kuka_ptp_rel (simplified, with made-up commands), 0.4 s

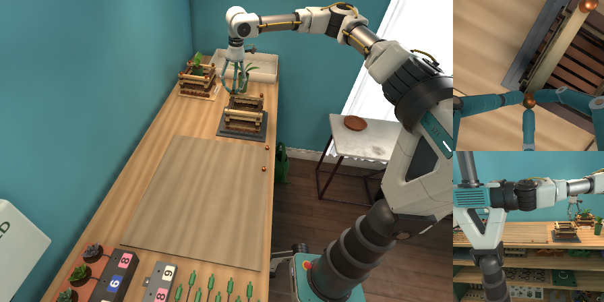R joints 114 76 -114 95 95 -87 -68, 514 -563 136, 0 0 -100, 7 100 0, 16, tips 0 -13 199, 12 7 199, -13 8 199. Torso joints 382. Base. Camera 461 407 721, 5 -70 -71, -99 -10 3

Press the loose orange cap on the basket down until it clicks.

PTP_REL {A1 0.65, A2 -0.06, A3 0.94, A4 -0.12, A5 0.31, A6 -1.56, A7 0.00}
GRIP(23.0)
SET_thumb({thumb_x 0.0, thumb_y -4.3, thumb_z 0.5})
SET_index({index_x 2.5, index_y 1.3, index_z 0.1})
SET_middle({middle_x -1.0, middle_y 0.3, middle_z 0.0})
